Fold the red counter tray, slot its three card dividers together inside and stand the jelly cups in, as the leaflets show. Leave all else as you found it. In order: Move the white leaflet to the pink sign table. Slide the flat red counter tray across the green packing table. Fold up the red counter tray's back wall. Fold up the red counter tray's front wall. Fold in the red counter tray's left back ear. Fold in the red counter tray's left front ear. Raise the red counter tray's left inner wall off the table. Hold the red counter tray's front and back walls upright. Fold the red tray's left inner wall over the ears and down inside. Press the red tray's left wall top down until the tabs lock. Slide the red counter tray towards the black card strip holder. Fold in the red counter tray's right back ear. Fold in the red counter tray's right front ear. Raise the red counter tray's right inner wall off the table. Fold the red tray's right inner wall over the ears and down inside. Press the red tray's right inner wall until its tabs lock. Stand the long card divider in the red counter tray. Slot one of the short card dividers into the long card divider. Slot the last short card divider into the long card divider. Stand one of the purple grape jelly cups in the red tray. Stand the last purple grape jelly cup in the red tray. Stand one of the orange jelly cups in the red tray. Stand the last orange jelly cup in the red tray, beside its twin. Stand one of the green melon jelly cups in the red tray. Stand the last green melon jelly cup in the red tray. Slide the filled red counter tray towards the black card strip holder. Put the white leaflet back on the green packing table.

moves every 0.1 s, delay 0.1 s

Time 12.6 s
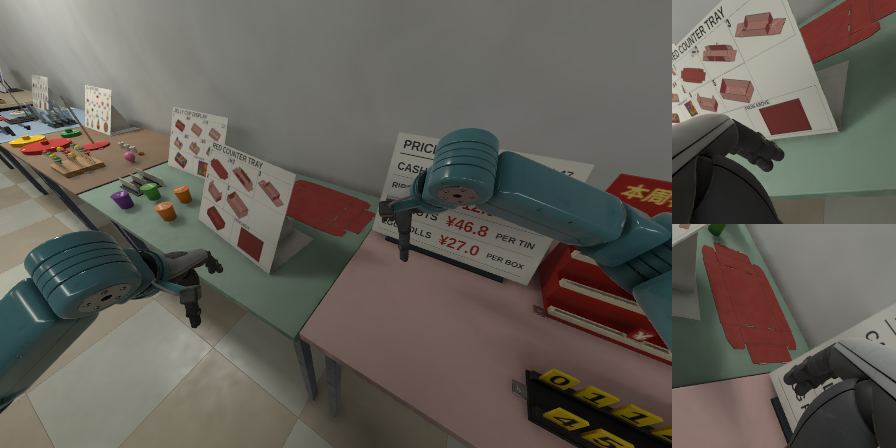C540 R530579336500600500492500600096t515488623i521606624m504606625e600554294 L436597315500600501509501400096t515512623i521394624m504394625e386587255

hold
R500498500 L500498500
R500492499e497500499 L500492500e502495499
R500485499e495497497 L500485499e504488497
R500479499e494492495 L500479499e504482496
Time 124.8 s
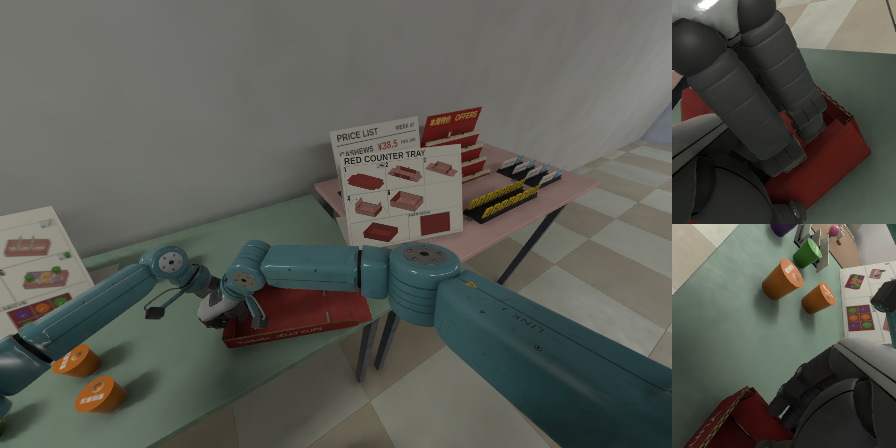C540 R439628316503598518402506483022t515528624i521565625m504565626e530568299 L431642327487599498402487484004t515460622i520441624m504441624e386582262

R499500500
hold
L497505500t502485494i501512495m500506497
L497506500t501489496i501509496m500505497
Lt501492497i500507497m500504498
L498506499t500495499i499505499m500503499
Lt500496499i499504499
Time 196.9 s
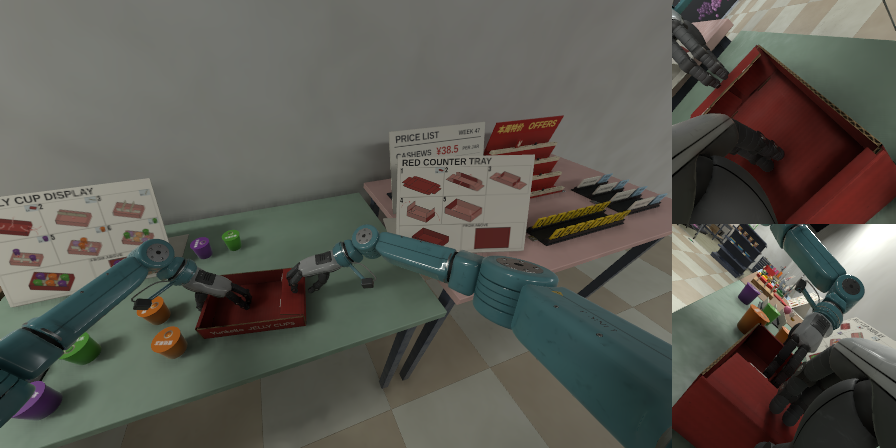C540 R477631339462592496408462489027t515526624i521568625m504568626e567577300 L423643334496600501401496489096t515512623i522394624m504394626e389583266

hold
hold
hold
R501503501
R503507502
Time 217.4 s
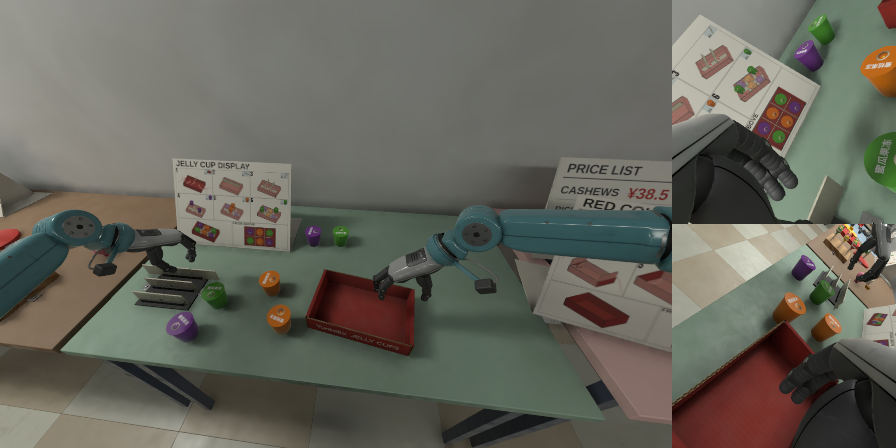C540 R543615321507600499402507517080t515499625i521594626m504594625e618542279 L395617351501600507446506416029t515475624i521431625m504431625e377572258

R552503486500507501500e530503454 L479504513503481498500
R553504485500507501500 L479504513503482498500
R549504486499506501500 L480505513503482498500
R531502492499504500500 L481507513503481498500
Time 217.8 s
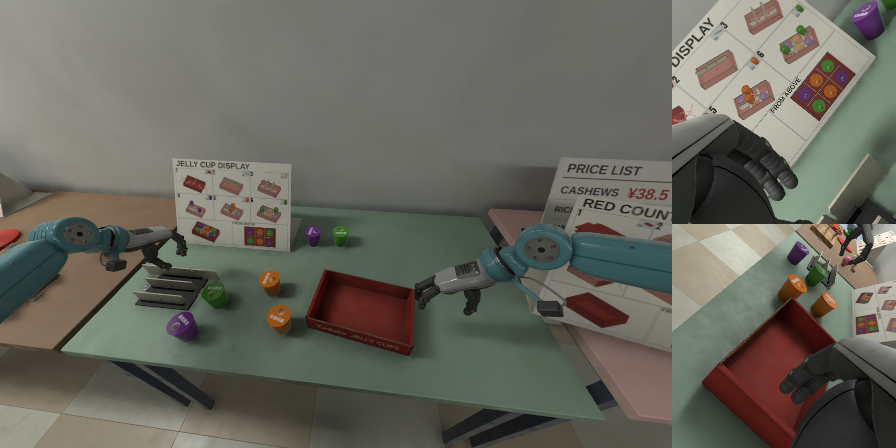C540 R564616314505600499404505527080t515499625i521594626m504594625e629544259 L386618357502599511471511405029t515475624i521431625m504431625e378573258

L483511511503482498500
R501500500 L488520508502489499500
R499500500500500500500 L493526504
R500500500 L497518502500499500500
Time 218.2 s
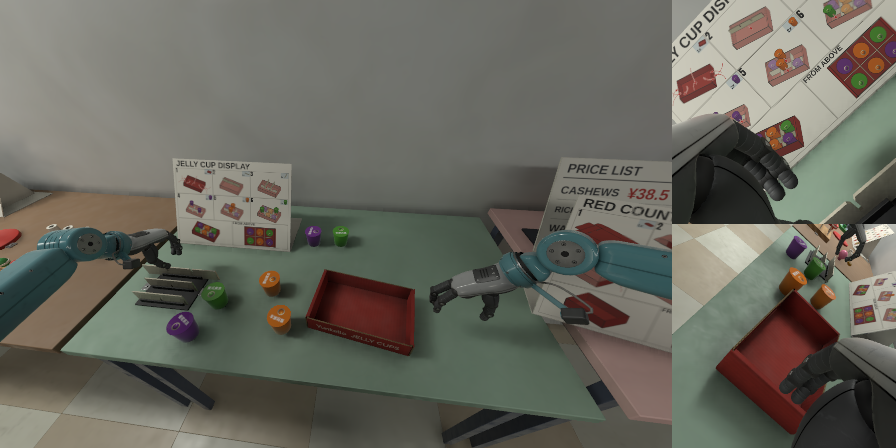C540 R567616314505600498404505528080t515499625i521594626m504594625e630544257 L381626360502599514488514402029t515475624i521431625m504431625e380576259

hold
L500500500
hold
hold
L500510500t500495500i500504500m500504500
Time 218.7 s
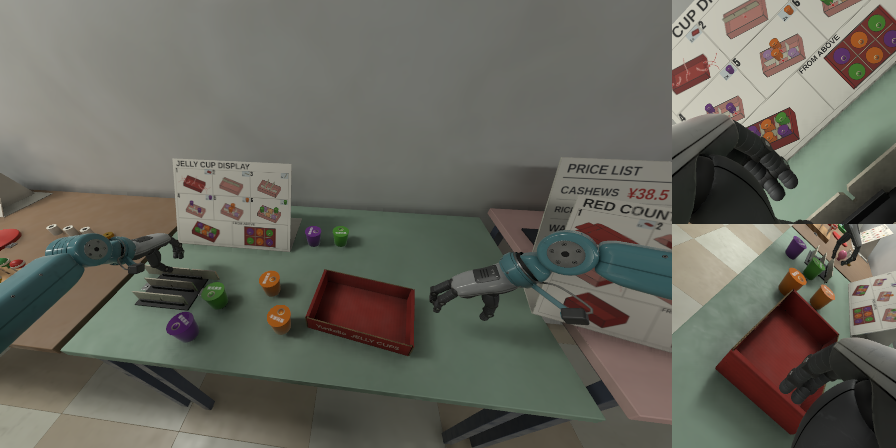C540 R567616314505600498404505528080t515499625i521594626m504594625e630544257 L381628360502599514488514402029t515475624i521431625m504431625e381576259

L499519501
L499524501t500495500i500504500m500504500
L499521501t500496500i500504500m500504500
L499513501t500496500i500504500m500504500
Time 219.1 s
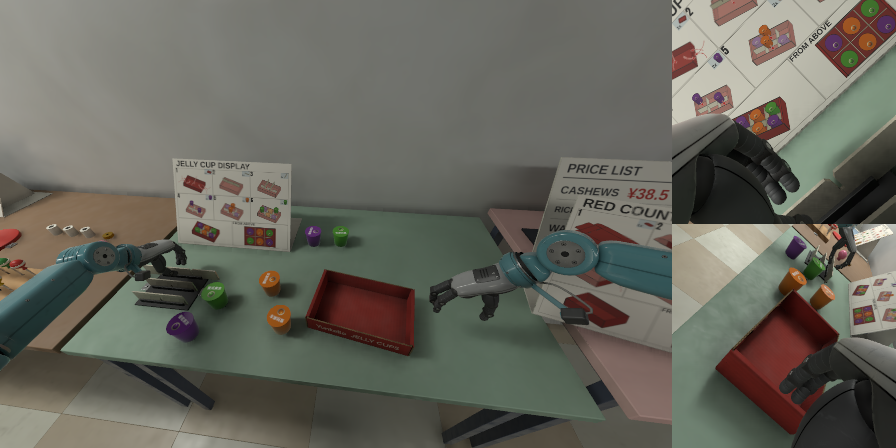C540 R567616314505600498404505528080t515499625i521594626m504594625e630544257 L380636360502599514488514402019t516470624i521436625m504436625e383580261

L499505501t499496500i500504500m500504500
Lt499496500i500504500m500504500
Lt500496500i500504500m500504500
L500500500500499500500t500496500i500505500m500505500
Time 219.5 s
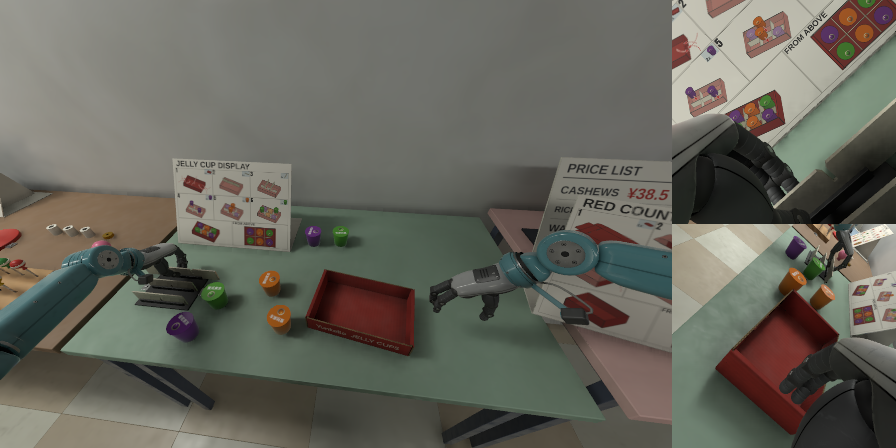C540 R567616314505600498404505528080t515499625i521594626m504594625e630544257 L380637361502599514488514402009t515465624i521441625m504441625e384580261

Lt500496500i500505500m500505500
Lt500496500i500505500m500505500
L500499500t500496500i500505500m500505500
L500493500t500499500i500501500m500500499
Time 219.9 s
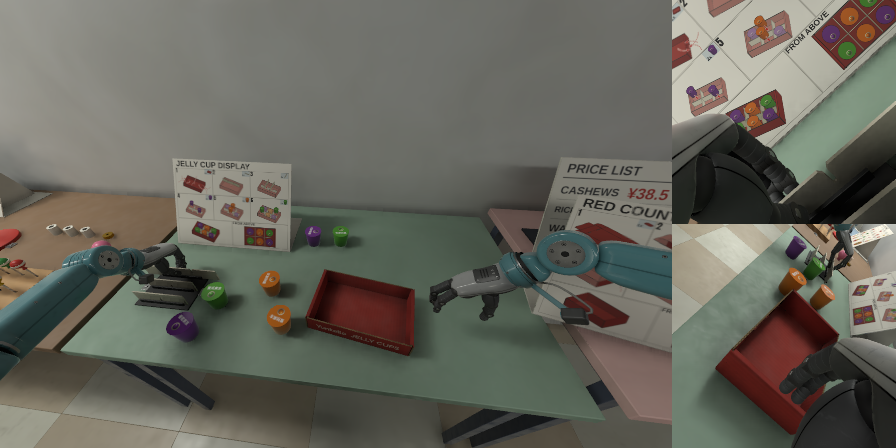C540 R567616314505600498404505528080t515499625i521594626m504594625e630544257 L380637361502599514489514402001t515462625i521446626m504446626e384580261

L500485500t501492497i500504498m500501499
L500472500t502484494i499508496m500504498
L501462500t502481492i499512495m500506497
L502458499
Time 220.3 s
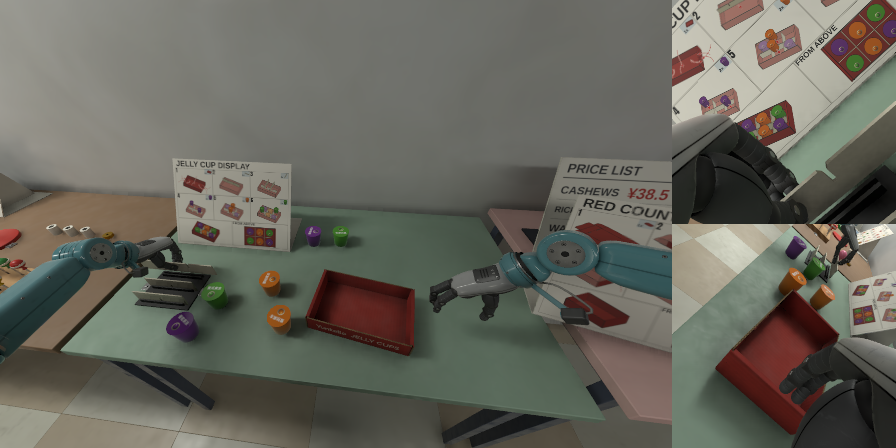C540 R567616314505600498404505528080t515499625i521594626m504594625e630544257 L380627361502599514489514402000t515459624i521447625m504446625e381576260

L507461498t502482493i499512495m500507497
L520473495
L534486492m501507497e494496492
L546496490499499500500e497501493
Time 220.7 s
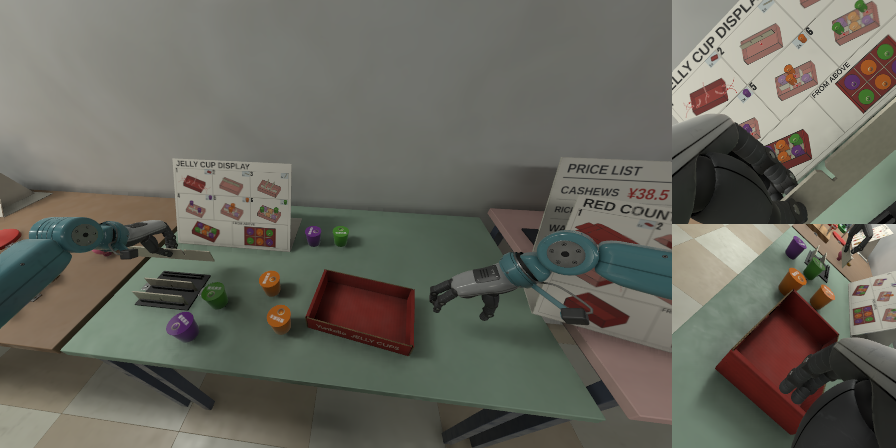C540 R567616314505600498404505528080t515499625i521594626m504594625e630544257 L388615359502599514489514402000t515459624i521447625m504447625e377573257

L552499489
L555502488500499499500
L555502488500499499500
L554502488500499499500
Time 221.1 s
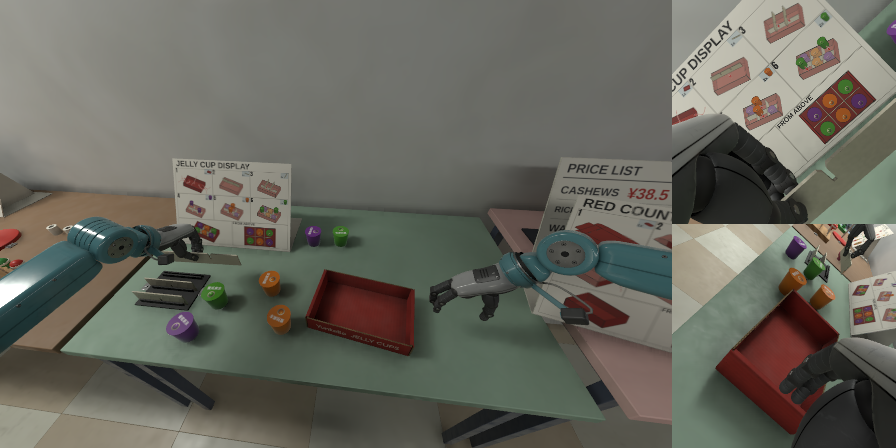C540 R567616314505600498404505528080t515499625i521594626m504594625e630544257 L410615354502599514491514401000t515459624i521447625m504447625e379576256

L554502488500499499500
L554502488499499499500
L554502489499499500500
L555502489500499500500
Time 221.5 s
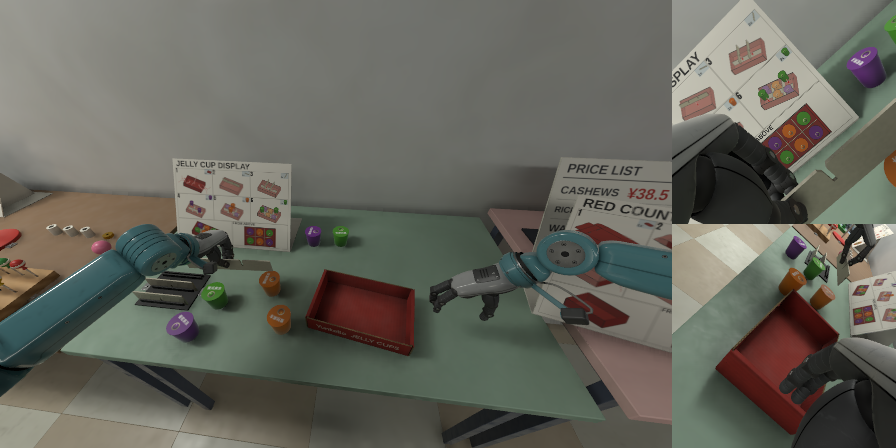C540 R567616314505600498404505528080t515499625i521594626m504594625e630544257 L433615349502599514493514401000t515459624i521447625m504447625e386583260

L555501488500499499500
L554501488499499499500e528514517
L554502488499499500500e531512518
L554502488500499500500e534513518
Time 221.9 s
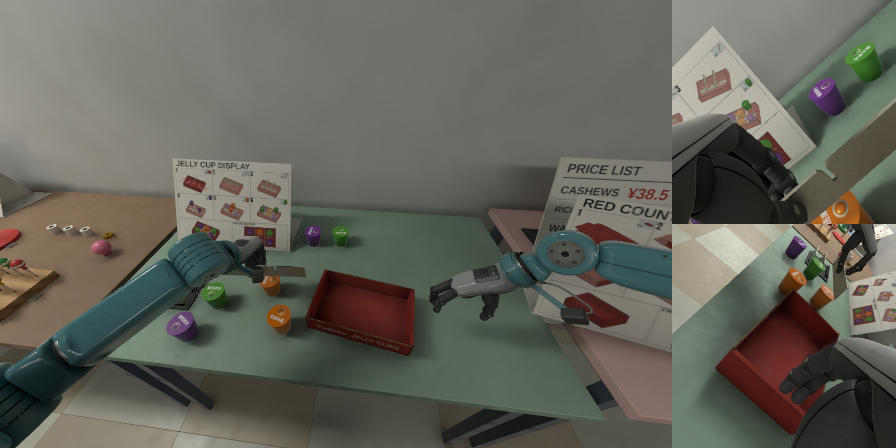C540 R567616314505600498404505528080t515499625i521594626m504594625e630544257 L456616343503599513495513401000t515459624i521447625m504447625e398590267

L555501488500499500500e537513517
L554501488500499500500e540511516
L554501488500499500500e542509514
L554502488500499500500e543508512
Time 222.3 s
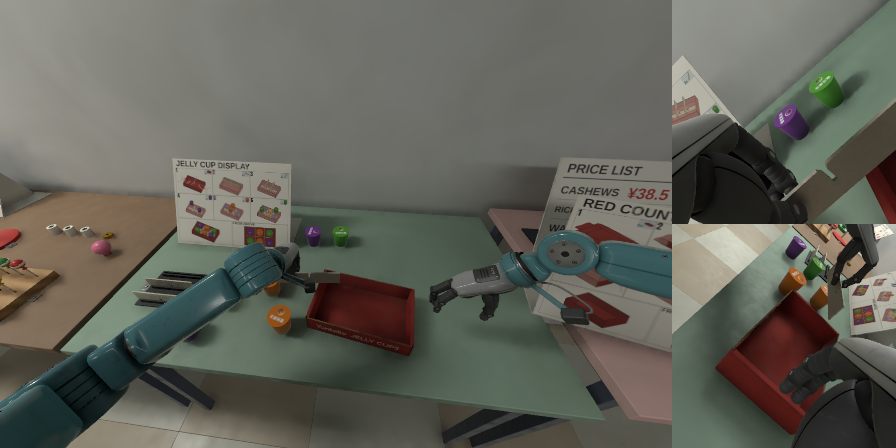C540 R567616314505600498404505528080t515499625i521594626m504594625e630544257 L478617338503599513497513401000t515459624i521447625m504447625e414594274

L554502488500499499500e545506511
L554501488500499499500e546504509
L554501488e547501507
L553502489500499500500e546498506
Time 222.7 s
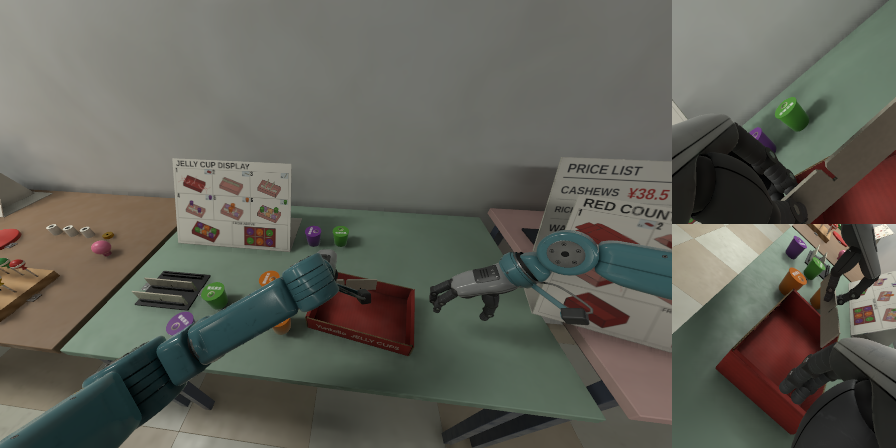C540 R567616314505600498404505528080t515499625i521594626m504594625e630544257 L501617333504599513498513401000t515459624i521447625m504447625e434596277

L549504489e538490509
L534512492500499499500e522489509
L518518496e508492506
L506515499e501497503
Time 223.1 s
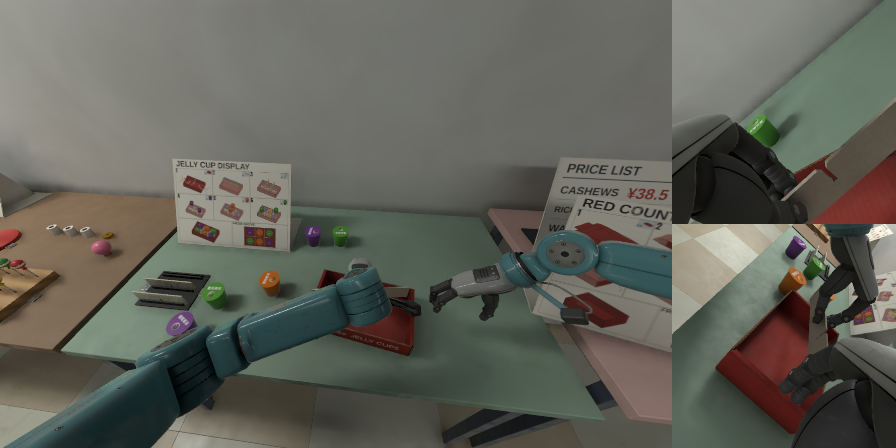C540 R567617314505600498404505528080t515499625i521594626m504594625e630544257 L516622329504599513500513401000t515459624i521447625m504447625e444593280

hold
L500501500500500500500
hold
hold
L501504501498503501500
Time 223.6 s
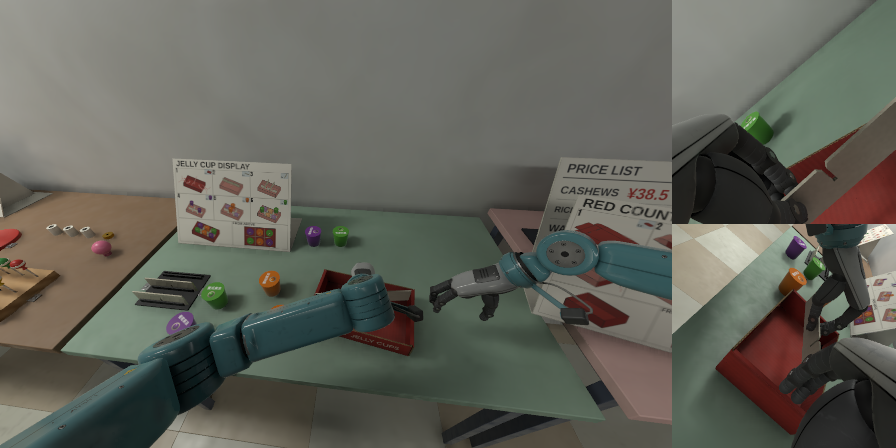C540 R567616314505600498404505528080t515499625i521594626m504594625e630544257 L517623329504599513500513401000t515459624i521447625m504447625e444592281

R497502501 L501509502497505502500e498494506
R484508505 L501513502498505502500e495492507
R469516509 L500516501499505501500e494496503
R462519511 L500517500499509500500e490501499
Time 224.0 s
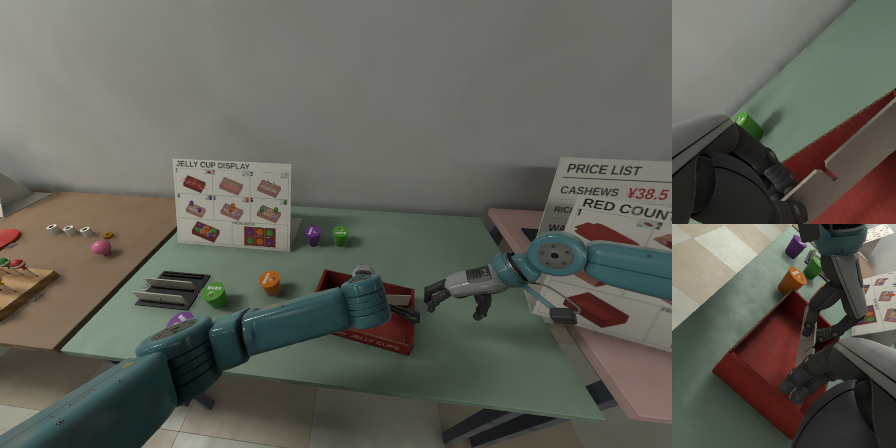C540 R561620316505600498404505528080t515499625i521594626m504594625e627545264 L517628330502599510493510401000t515459624i521447625m504447625e443590282

R464520510 L499518500500513500500e486503499
R475520507 L499517500500515500500
R486519504 L500515500500514500500
R494518502 L500512500500509500500
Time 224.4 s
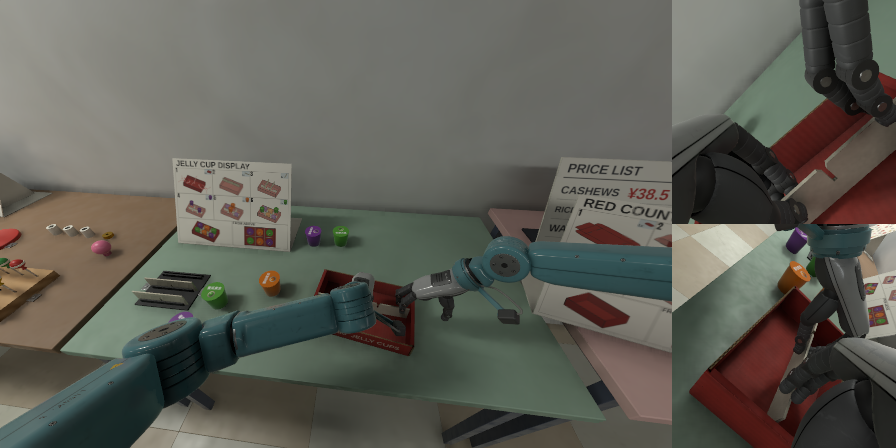C540 R550628319505600498404505528080t515499625i521594626m504594625e621547275 L517635330503599510473510404000t515459624i521447625m504447625e438591282

R497517500 L500510499
R499511500 L500506500
hold
hold
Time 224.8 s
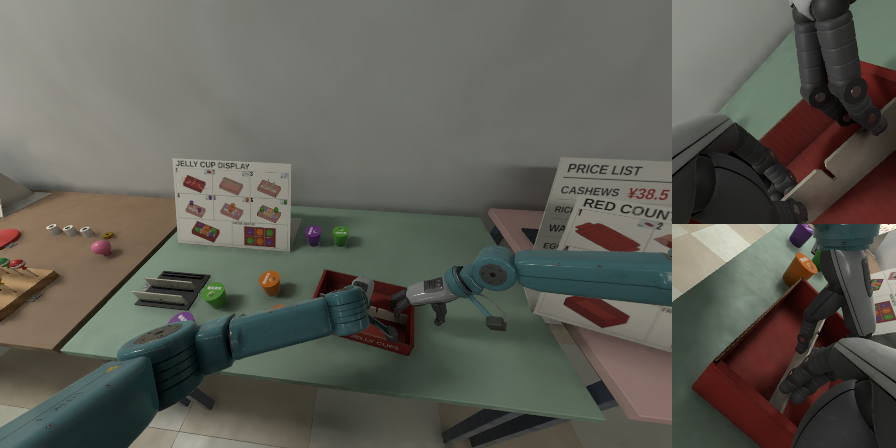C540 R549633319505600498404505528080t515499625i521594626m504594625e620549277 L517638329504599510470510405000t515459624i521447625m504447625e437592281

hold
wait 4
L499500500t500491497i499506498m500504498
Lt501500500i500501500m500501500
L499499500t500501500i500499500m500499500
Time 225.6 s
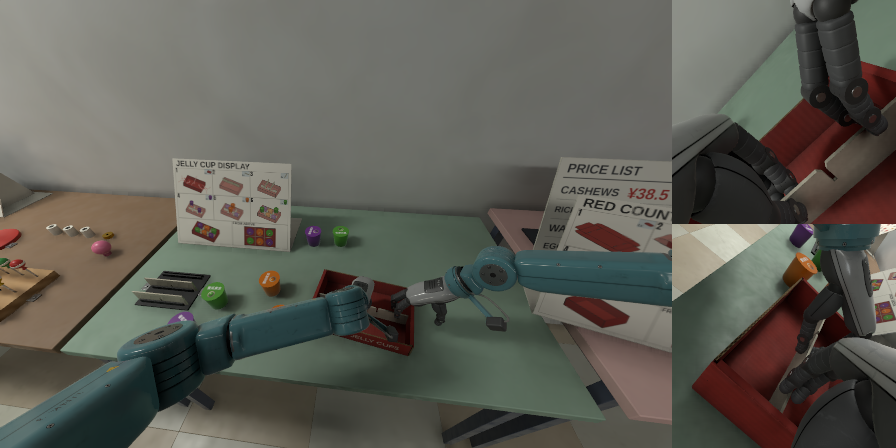C540 R549633319505600498404505528080t515499625i521594626m504594625e620549277 L517638329504599510471510405000t515460624i521447625m504447625e437592281

Lt500501500i500498500m500498500
L500498501t500501500i500498500m500497500
L500496501t500502500i500497500m500497500
L500491500t500508500i500492500m500492500
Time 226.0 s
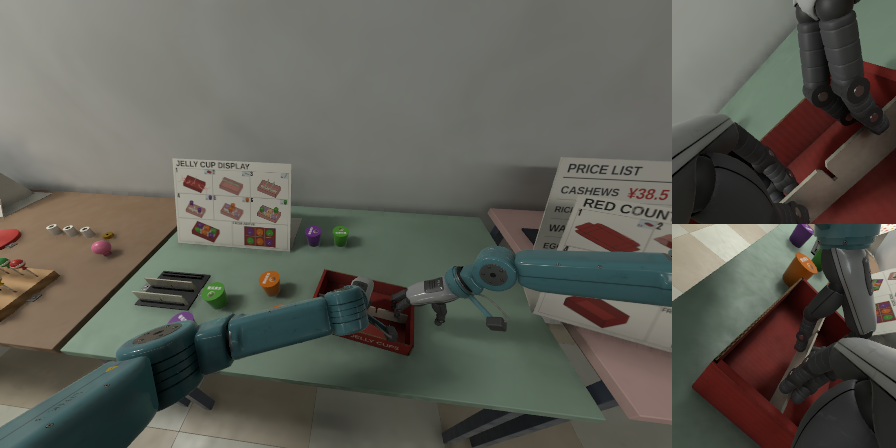C540 R549633319505600498404505528080t515499625i521594626m504594625e620549277 L517637330504599509471510405003t515462625i521444626m504444625e437591282

L500484500t500513500i500487500m500487500
L500472500
L499463500m500494500e497485511
L490464500
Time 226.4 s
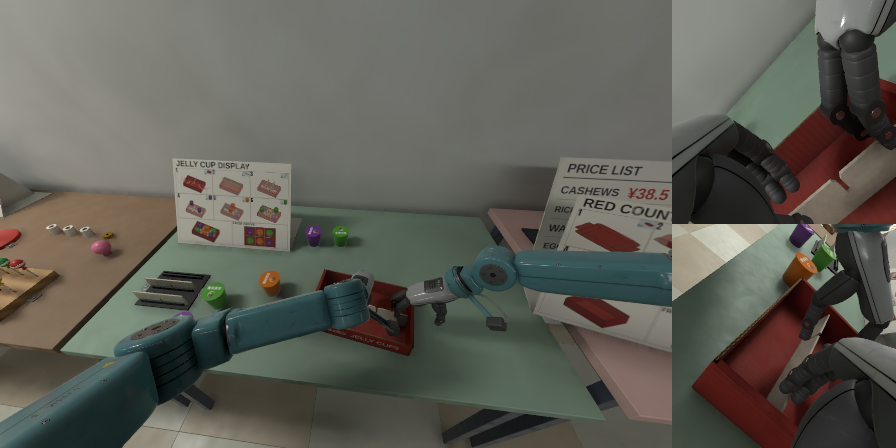C540 R549633319505600498404505528080t515499625i521594626m504594625e620549277 L517628330504599510471510405027t515474625i521432626m504431625e436588284

L479472500500499500500
R500500500 L463485501500498500500
L452494503500498500500
L446500503500498500500e451497488
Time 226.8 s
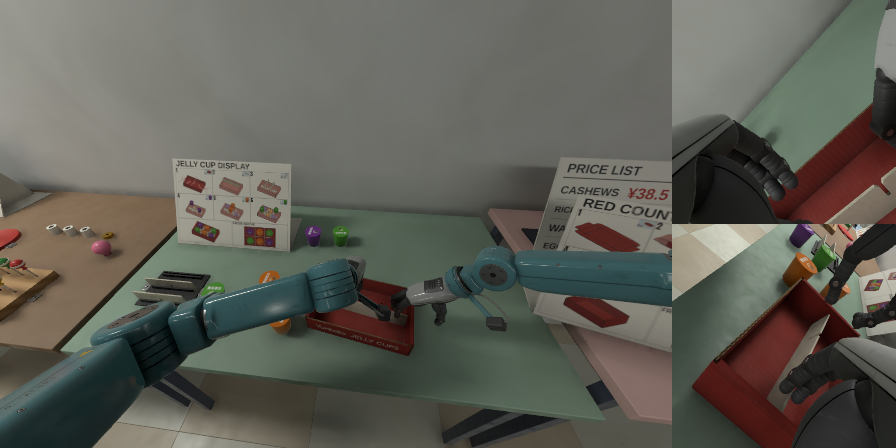C540 R549633319505600498404505528080t515499625i521594626m504594625e620549277 L505619330504599510472511405029t515475624i521431626m504431625e423586284

L445501503500498500500e451494486
L444501502500498500500e452493482
L444501502500498500500e454492479
L444501503500498500500
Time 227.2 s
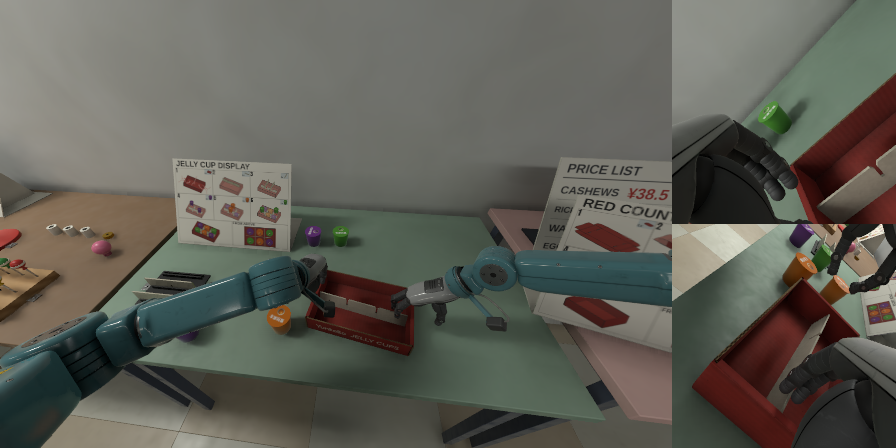C540 R549633319505600498404505528080t515499625i521594626m504594625e620549277 L482619332504599511475512404029t515475624i521431626m504431625e403583277

L445501503500498500500
L445501503500498500500
L445501502500498500500
L444500503500497501500e466481472
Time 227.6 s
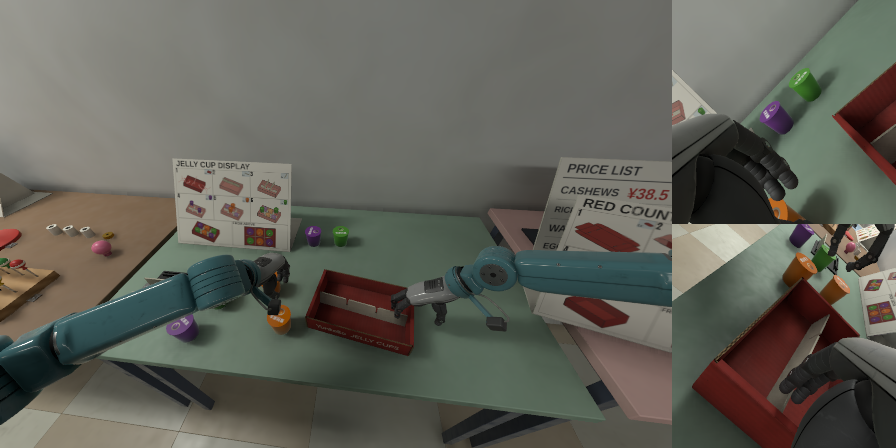C540 R549633319505600498404505528080t515499625i521594626m504594625e620549277 L459619333504599511478512403029t515475624i521431626m504431625e386578265

L445500503e469479472
L445500503501498500500e473479472
L444501503501498500500
L444501503501497500500
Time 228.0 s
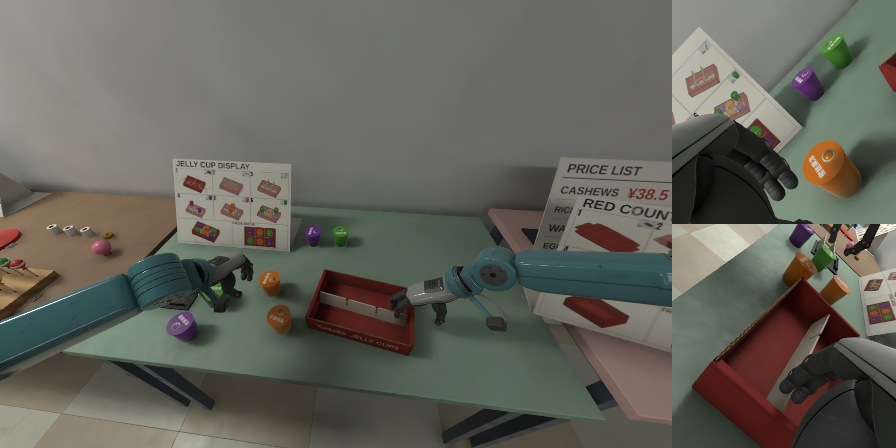C540 R549633319505600498404505528080t515499625i521594626m504594625e620549277 L439619334503599512480512403029t515475624i521431626m504431625e377571257

L445501503
L445500503500498500500
L444500503500498500500
L444500502501497500500
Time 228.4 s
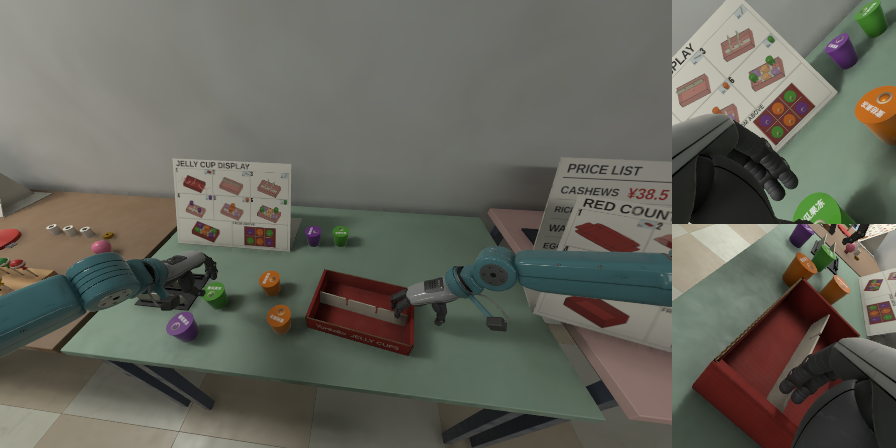C540 R549633319505600498404505528080t515499625i521594626m504594625e620549277 L412619336502599513483513402029t515475624i521431626m504431625e368562244

L445501502
L447503502500498500500
L452506503500498500500
L468516502
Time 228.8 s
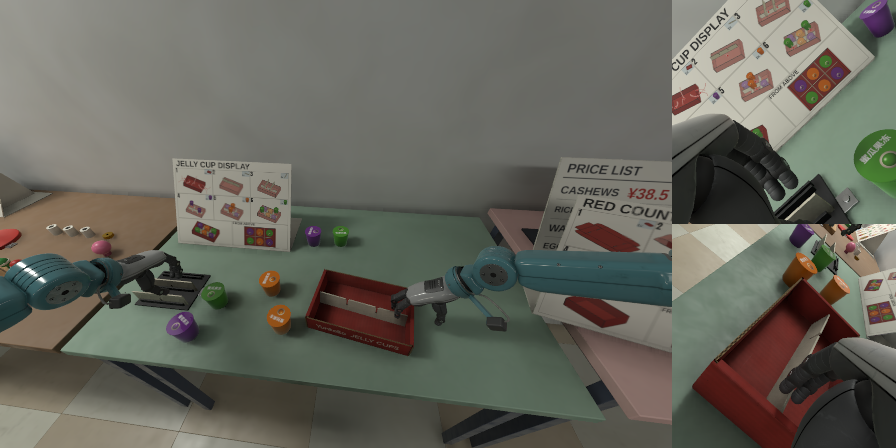C540 R549633319505600498404505528080t515499625i521594626m504594625e620549277 L390620337502599513486514402029t515475624i521431626m504431625e366558239

L483525501
L494520500
hold
hold
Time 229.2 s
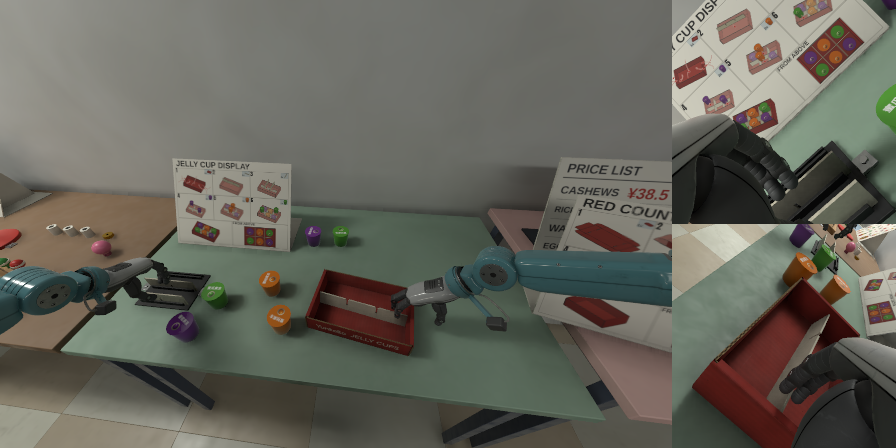C540 R549633319505600498404505528080t515499625i521594626m504594625e620549277 L383628337502599513487514402029t515475624i521431626m504431625e367560240

hold
hold
L500509500t500496500i500503500m500503500
L500519500500499500500t500494500i500506500m500505500e502504505
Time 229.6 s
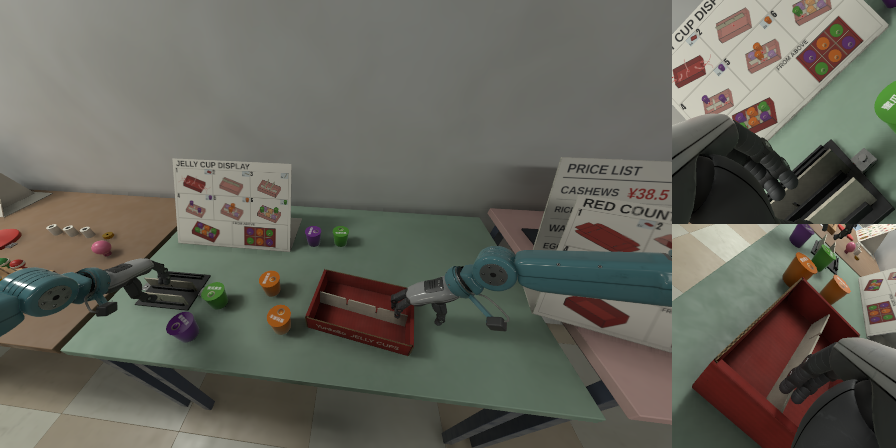C540 R549633319505600498404505528080t515499625i521594626m504594625e620549277 L383629338502599514487514402028t515475624i521432626m504431625e367561240

L501524500m500505500
L501521501t500495500i500506500m500505500
L501514499t500496500i500506500m500505500
Lt500496500i500506500m500505500
